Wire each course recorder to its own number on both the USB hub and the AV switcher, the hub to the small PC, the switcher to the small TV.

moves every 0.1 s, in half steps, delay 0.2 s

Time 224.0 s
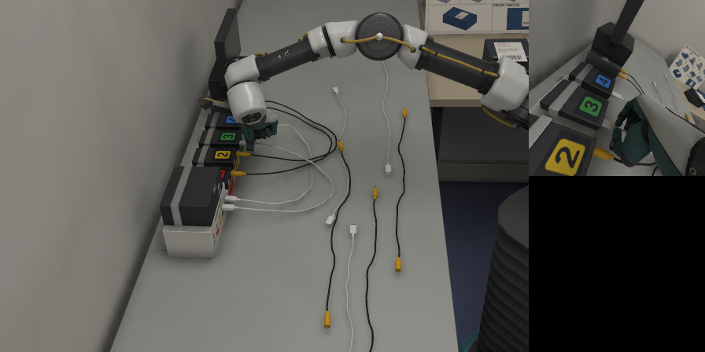C538 R472730577490599504524499597003t517534606i518560607m506544572r491540565l479538558e546654561

R506494500t500498500i500501500
R507492498i500499500m500500502l500500501
R509484499
R511474499t500501500
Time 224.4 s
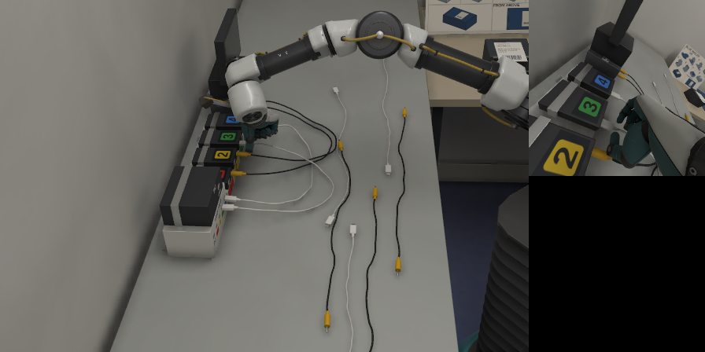C538 R473729577490599504524499597008t518530606i518564608m506544574r490540566l479539559e546653561

R521458499i500499500
R530448497
R526458498
hold
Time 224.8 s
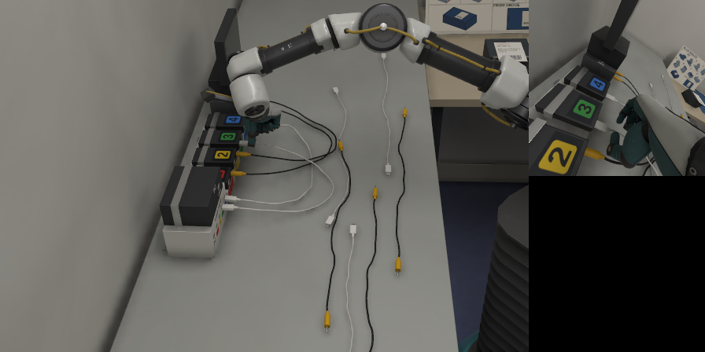C538 R476722577490599504524499597007t518531606i518563608m506544574r490540566l479539560e550648564

hold
hold
hold
R519490485500488500500t500499500i500501500
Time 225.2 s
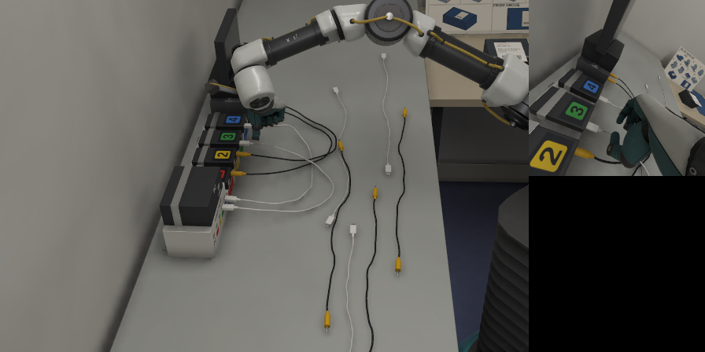C538 R477721577491599504525499597007t518531606i518563608m506544574r490540566l479539560e550647565

R538484468501474498500
R554484450501456498500
R562490438499444496500
R564498430499436496500
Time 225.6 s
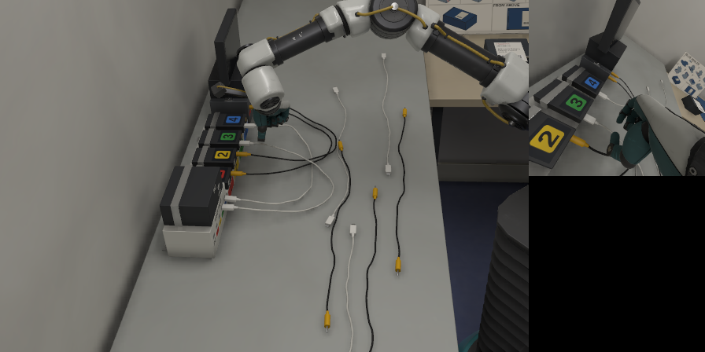C538 R483719571491600503509498600008t518530606i518564608m506544575r490540566l479539560e556642570

R561506429499434496500
R556512430499434496500
R554516431501436496500
R549522432501436496500
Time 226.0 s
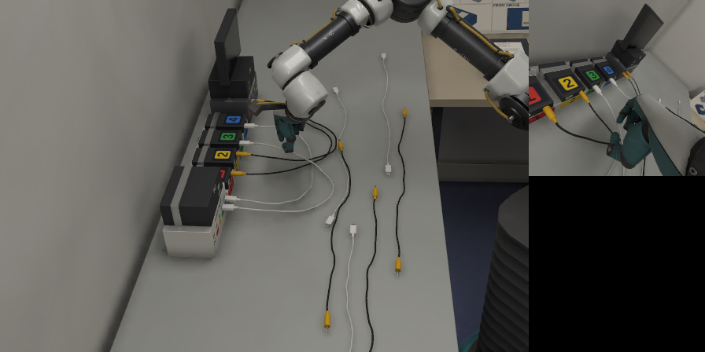C538 R494720557493600499464499593009t518530606i518564608m506544575r490540566l479539560e564639579

R545528431501436496500
R543534432502434494500
R540538433503436497500
R534538441501444496500
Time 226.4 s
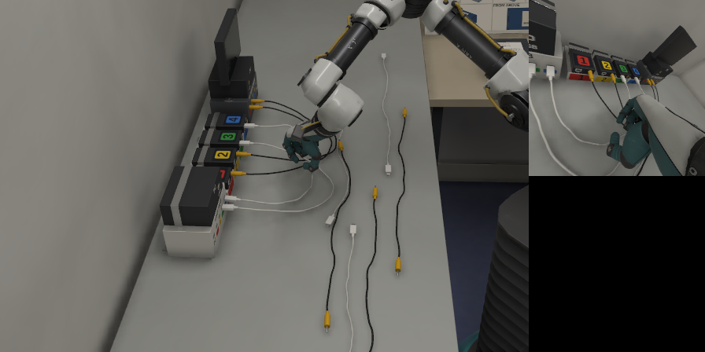C538 R504727542498600498424499564009t518530606i518564608m506544575r490540566l479539560e566638582

R525532454501456498500
R512518475500476500500
R506506489
hold
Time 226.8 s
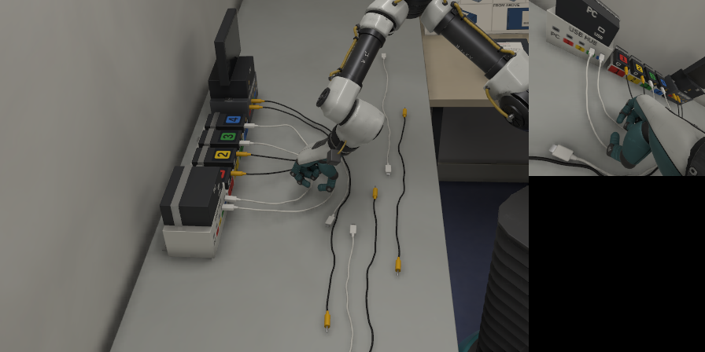C538 R508733535499600499410499543009t518530606i518564608m506544575r490540566l479539560e565638579

hold
R502496501500500500500
hold
R503496499
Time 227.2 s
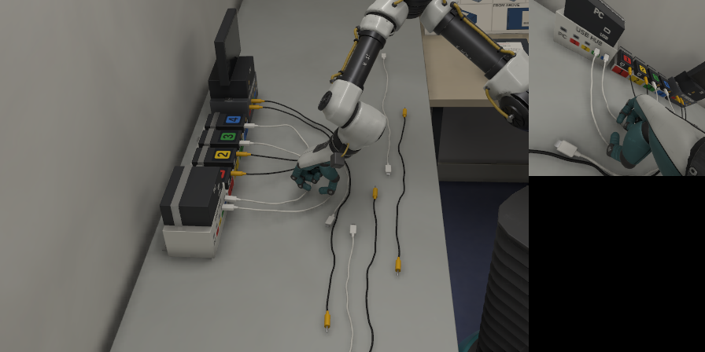C538 R508733534499600499410500543009t518530606i518564608m506544575r490540566l479539560e565638579

B499504500
B498516501
B496530501
B495538501
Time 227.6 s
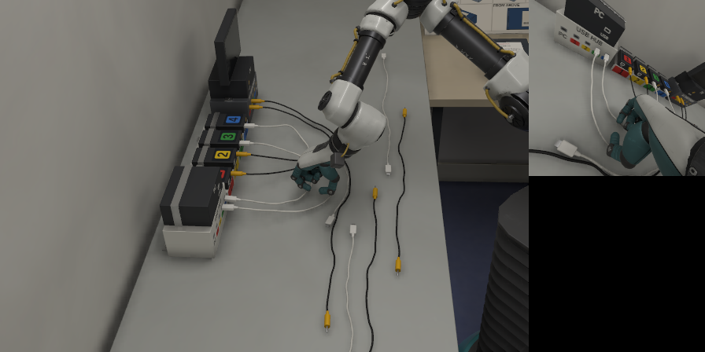C538 R510734532500600498410500543009t518530606i518564608m506544575r490540566l479539560e566637577

B495534501
B497520501
hold
hold
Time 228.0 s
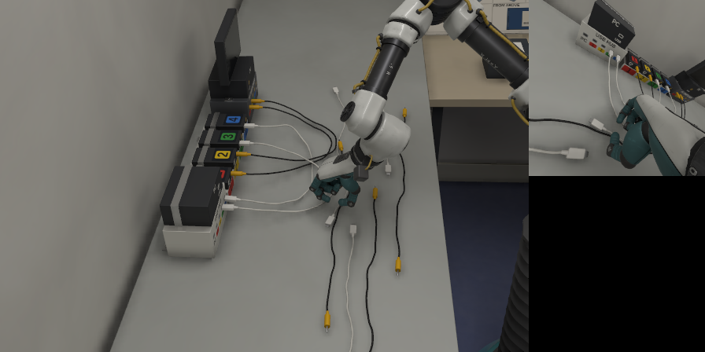C538 R520732520498600500409499542009t518530606i518564608m506544575r490540566l479539560e575637567

hold
hold
hold
hold
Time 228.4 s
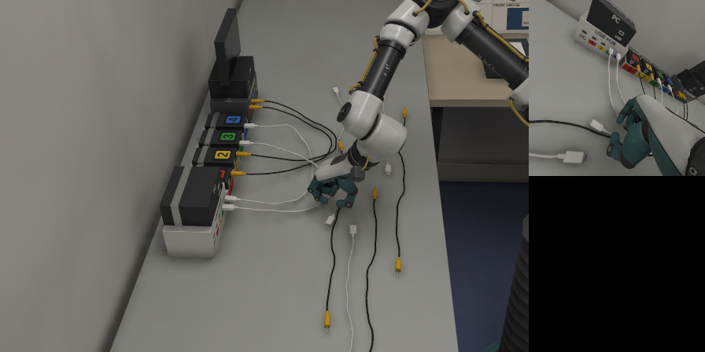C538 R517734523499600498410500543009t518530606i518564608m506544575r490540566l479539560e574638568

hold
hold
hold
hold
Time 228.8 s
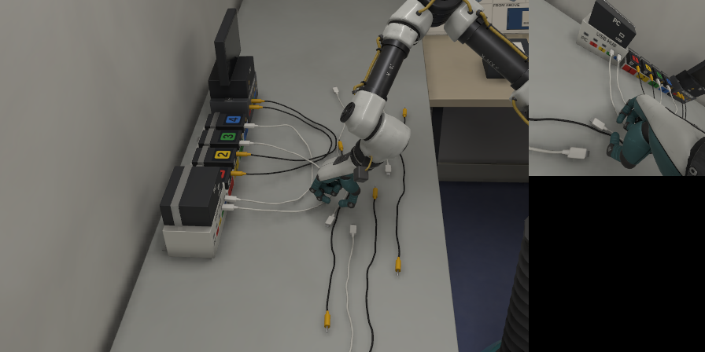C538 R518733522499600499409500542009t518530606i518564608m506544575r490540566l479539560e574638567

hold
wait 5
R501498498
hold
hold
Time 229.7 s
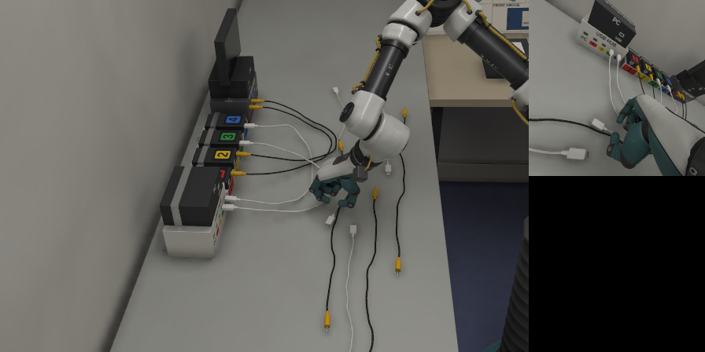C538 R518733522499600499409500542009t518530606i518564608m506544575r490540566l479539560e574637567

hold
R497502484
R491512470500498500500
R490524465
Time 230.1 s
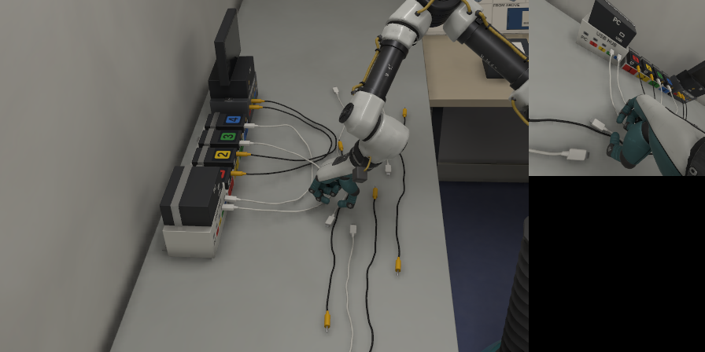C538 R517734521499600499410500543009t518530606i518564608m506544575r490540566l479539560e574636565

R496528473
R500518487
hold
R502498501
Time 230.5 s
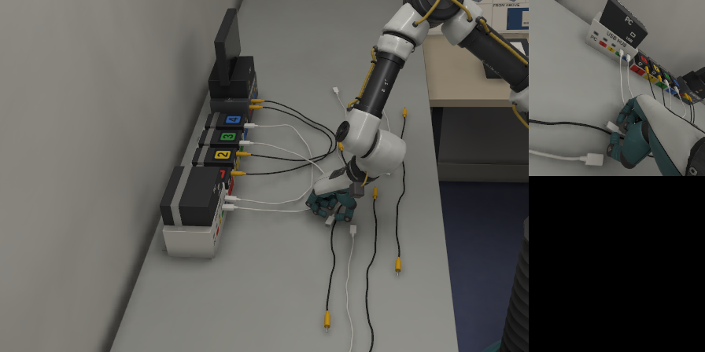C538 R516739516499600499409500542009t518530606i518564608m506544575r490540566l479539560e569632551

Rt500505500i501495500
hold
Ri501495500
Rt500502500i500495500
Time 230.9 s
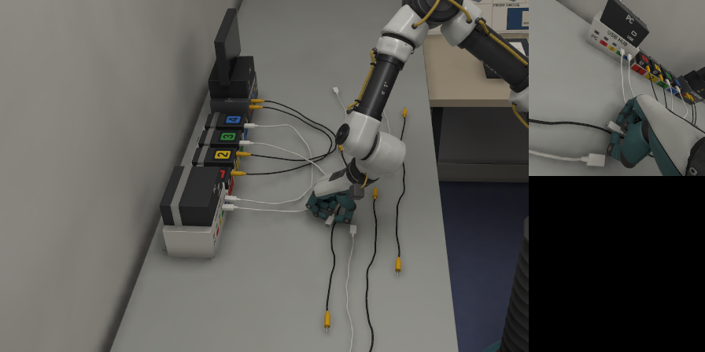C538 R515739517499600499409500542003t518534606i519560608m506544575r490540566l479539560e569632551

Rt500498499i500498499m500500499
Rt500501498i500497497m500500497r500501498l500501498
Rr500500497l501500497
Rt500504499i500497499m500500497l501500497
Rm500500497r500500497l501500497
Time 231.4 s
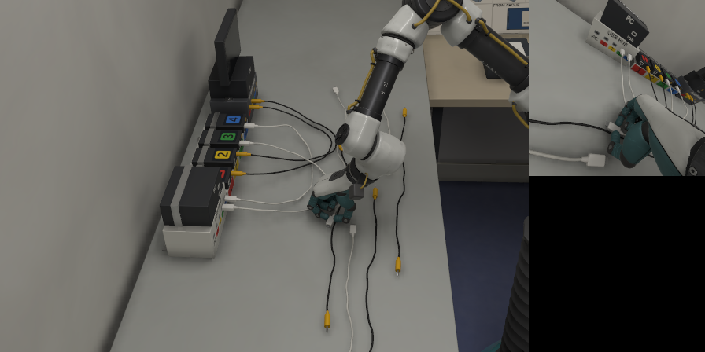C538 R515739517499600499409500542003t518533606i518558607m507544572r491540564l479539558e569632551

Ri501496499m500500497r500500497
Ri501495498m500500497l500500498
Rm500500497r499500497l500501498
R503496499t501505498i501494497m500500497
